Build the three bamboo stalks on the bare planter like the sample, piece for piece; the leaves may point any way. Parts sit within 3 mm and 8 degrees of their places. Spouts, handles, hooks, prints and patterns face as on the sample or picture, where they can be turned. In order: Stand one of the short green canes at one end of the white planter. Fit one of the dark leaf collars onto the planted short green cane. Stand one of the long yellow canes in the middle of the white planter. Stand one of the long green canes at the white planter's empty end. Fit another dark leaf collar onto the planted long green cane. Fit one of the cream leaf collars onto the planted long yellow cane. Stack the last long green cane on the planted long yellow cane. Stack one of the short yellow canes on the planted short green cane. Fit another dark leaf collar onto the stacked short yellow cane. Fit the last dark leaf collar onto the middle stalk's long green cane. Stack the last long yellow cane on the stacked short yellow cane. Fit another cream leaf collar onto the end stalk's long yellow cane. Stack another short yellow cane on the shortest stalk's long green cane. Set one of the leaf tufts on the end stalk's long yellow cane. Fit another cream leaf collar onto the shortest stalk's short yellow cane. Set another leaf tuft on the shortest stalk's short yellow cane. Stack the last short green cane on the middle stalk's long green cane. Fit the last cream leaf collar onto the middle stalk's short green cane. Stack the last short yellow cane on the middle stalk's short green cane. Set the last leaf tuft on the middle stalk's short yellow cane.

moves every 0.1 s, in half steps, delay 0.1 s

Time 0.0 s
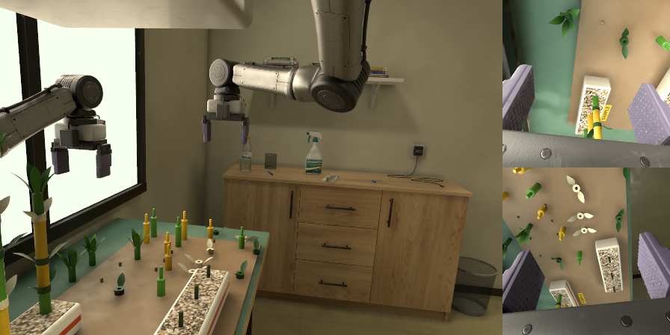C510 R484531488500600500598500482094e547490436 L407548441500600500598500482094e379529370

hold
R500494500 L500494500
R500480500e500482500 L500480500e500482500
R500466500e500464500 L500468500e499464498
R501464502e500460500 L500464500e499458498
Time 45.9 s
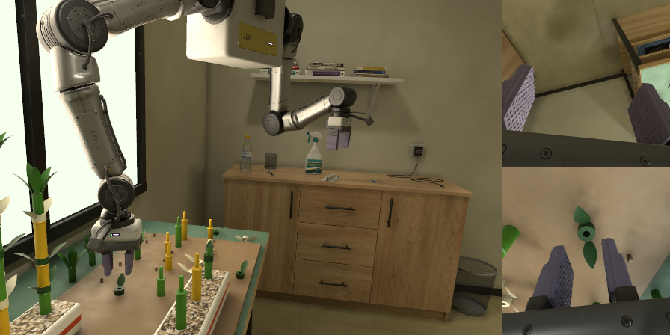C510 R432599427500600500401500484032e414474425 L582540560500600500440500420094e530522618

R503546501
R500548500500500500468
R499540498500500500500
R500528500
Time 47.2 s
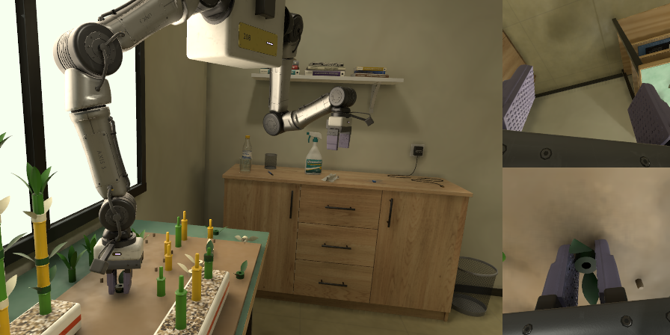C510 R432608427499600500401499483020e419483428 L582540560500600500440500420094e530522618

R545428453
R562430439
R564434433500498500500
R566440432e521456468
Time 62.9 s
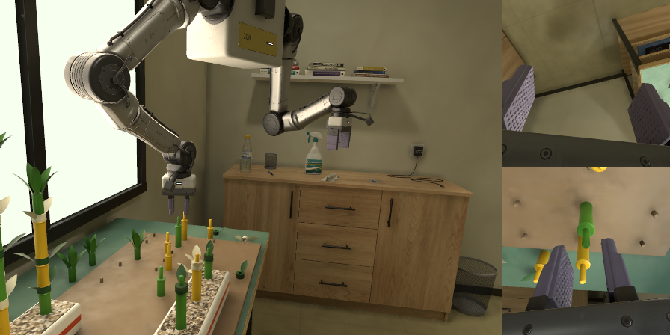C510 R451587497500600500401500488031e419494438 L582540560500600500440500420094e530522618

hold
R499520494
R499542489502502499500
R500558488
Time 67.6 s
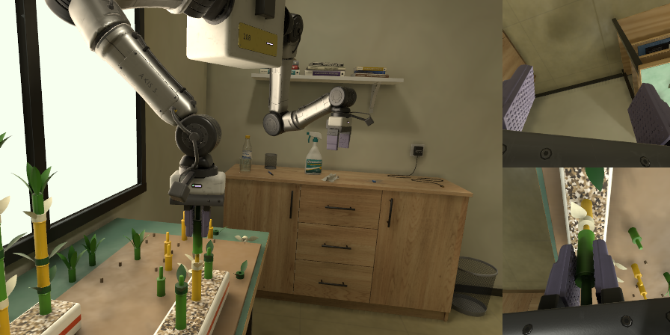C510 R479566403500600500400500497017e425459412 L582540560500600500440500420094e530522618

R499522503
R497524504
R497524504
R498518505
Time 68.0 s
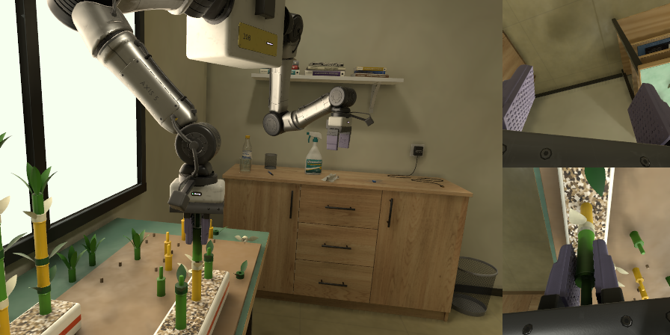C510 R479570403500600500400500497017e427461413 L582540560500600500440500420094e530522618

R498512505
hold
hold
R499506503
R501500502500500500511
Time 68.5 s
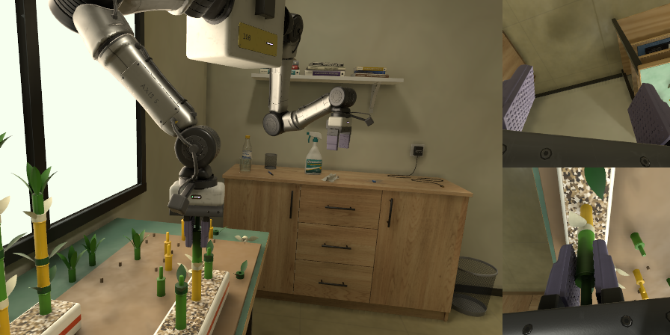C510 R479570403500600500400500497017e427461413 L582540560500600500440500420094e530522618

R500500500
hold
hold
hold
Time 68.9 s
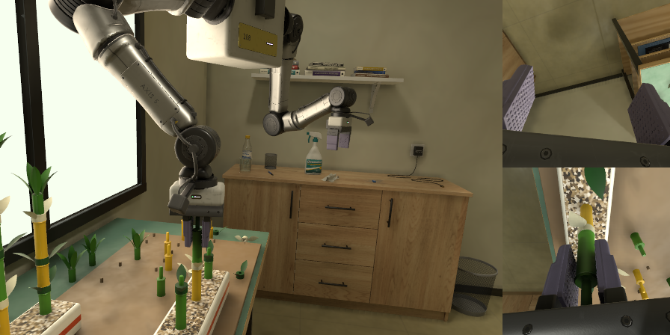C510 R479570403500600500400500497028e427461413 L582540560500600500440500420094e530522618

hold
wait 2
R500476500
R500454504
R498440526
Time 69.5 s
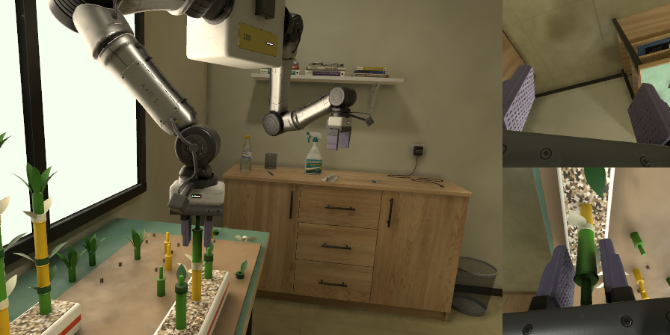C510 R479567403500600500400500497028e425458413 L582540560500600500440500420094e530522618

R498442558
R497466586500498500500
R494494601500498500504
R493514609500498500500e505516502
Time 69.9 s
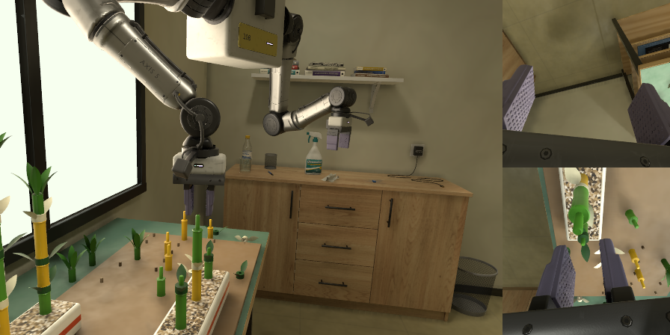C510 R478557417500600499400500496028e420454414 L582540560500600500440500420094e530522618

R495524608
R496528605502498499500
R494528606503496501500
R494528606
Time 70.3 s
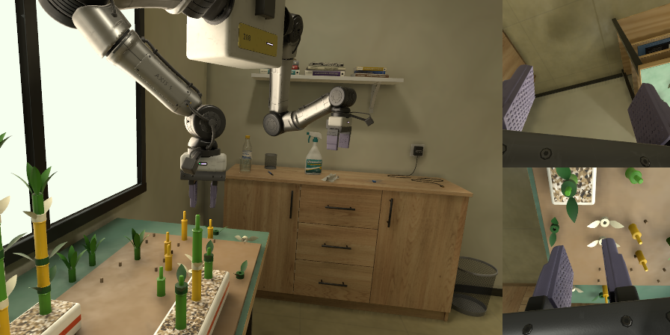C510 R477562440500600500400500495032e422462415 L582540560500600500440500420094e530522618

R495530608500498500500
R495530608500498500500
R494528606
R495528603500498500500
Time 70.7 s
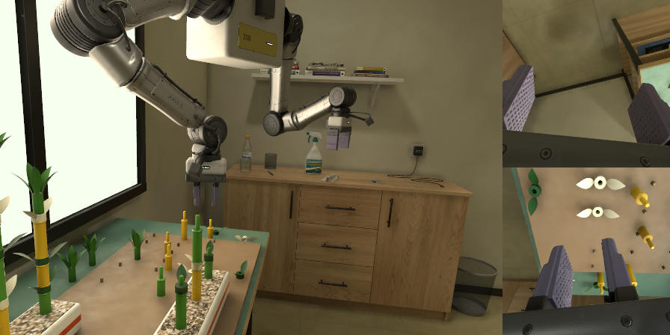C510 R475568463500600500400500493032e426476420 L582540560500600500440500420094e530522618

R494528606500496500500e526572536
R495528608
R496528605500498500500
R493530604
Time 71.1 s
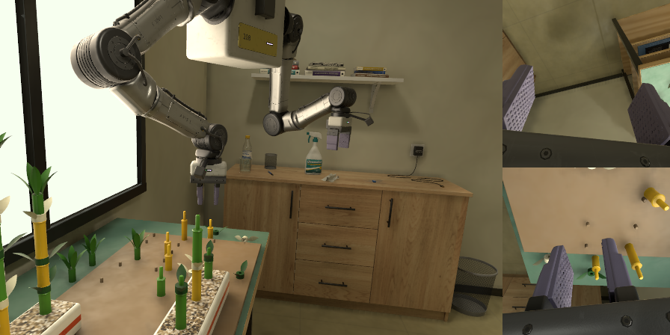C510 R474574485500600500400500491032e431492429 L582540560500600500440500420094e530522618

R493530604500498500500e522568561
R494534599e525564564
R497540590500498500500
R496548580
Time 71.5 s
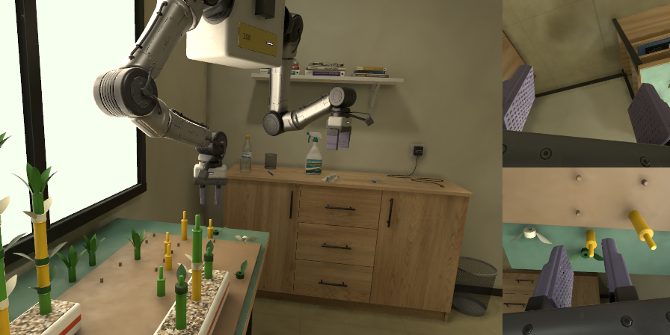C510 R473582507500600499401500490032e436506443 L582540560500600500440500420094e530522618

R495554566503498501500
R498552542
R499544519500498500500e514518526
R499526507e510510510
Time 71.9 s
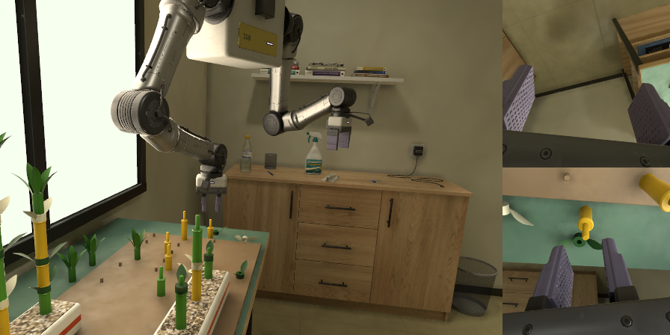C510 R472593519500600500401500489032e438513453 L582540560500600500440500420094e530522618

Re505504502
R500500500
hold
R499504498
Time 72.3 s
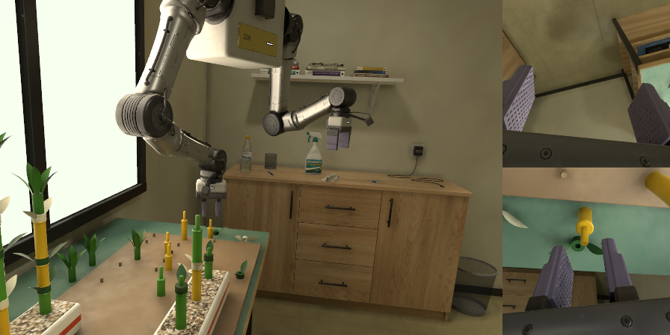C510 R472595519500600500401500488032e439514453 L582540560500600500440500420094e530522618

R501520493
R501538490
R501556490500502500500
R501562493500502500468e514512517
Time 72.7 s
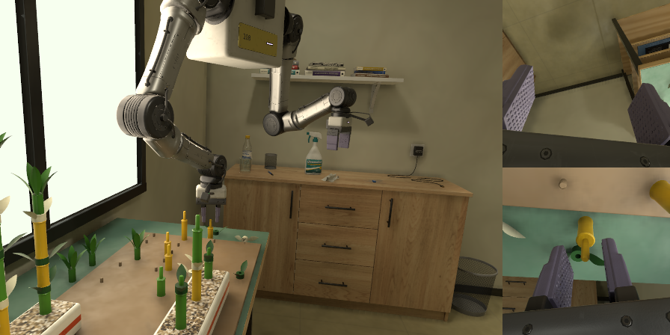C510 R472601518500600500401500488032e440514454 L582540560500600500440500420094e530522618

R500550496e515510515
R502532499e511506512
R500516500
hold
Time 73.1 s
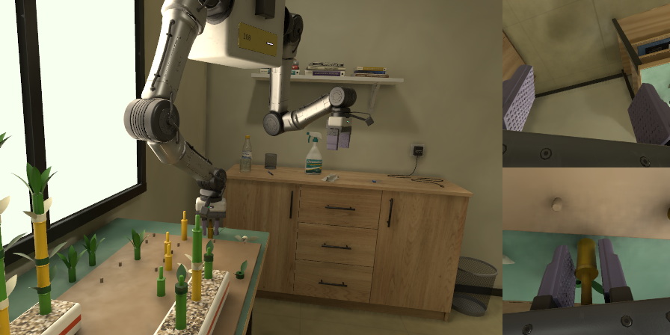C510 R472610517500600500401500489021e442516458 L582540560500600500440500420094e530522618

hold
hold
hold
R499480498
R501460493
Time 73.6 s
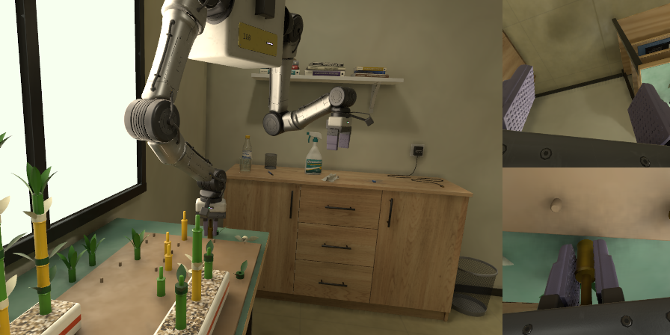C510 R472609517500600500401500489017e442516457 L582540560500600500440500420094e530522618

R503446464
R508442434e486460432
R508446414500502500500e486452424
R508454407e485448426
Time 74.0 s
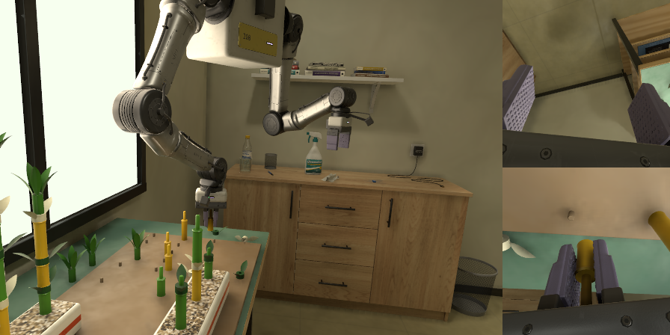C510 R474597506500600500401500490017e438508445 L582540560500600500440500420094e530522618

R509460404500502500500e485444431
R511464403500504500500e486442437
R511466403e486440441
R508466402500502500500e486438446
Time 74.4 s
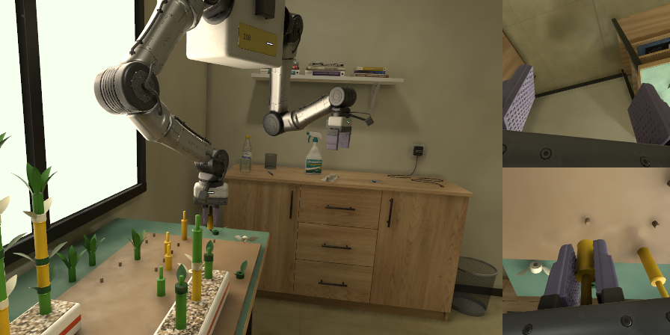C510 R476589485500600500400500492017e435496431 L582540560500600500440500420094e530522618

R508466402500502500500e484436450
R509466404500502500500e485438456
R511466403500502500500e485438460
R511464403500504500500e485438465
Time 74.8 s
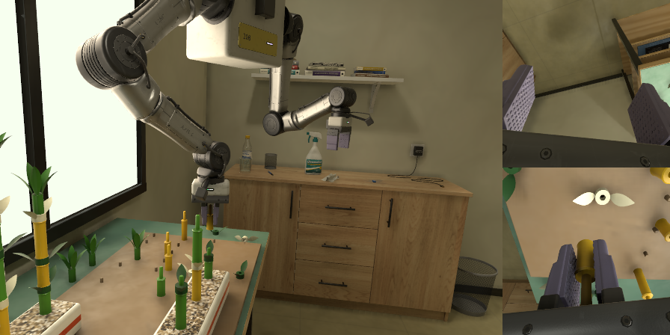C510 R478581464500600500400500493017e432482421 L582540560500600500440500420094e530522618

R510464401e487440468
R508466402498502501500e487444473
R509468404498502501500e488448477
R510470406500502500500e490452482
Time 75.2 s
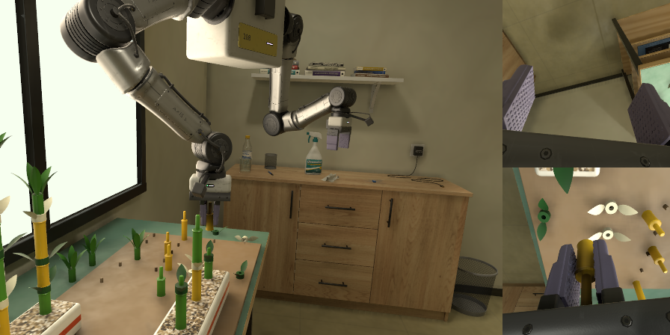C510 R480574443500600500400500495017e429470415 L582540560500600500440500420094e530522618

R509476408500502500500
R508484418499502498500
R505502443
R502516467498502501500
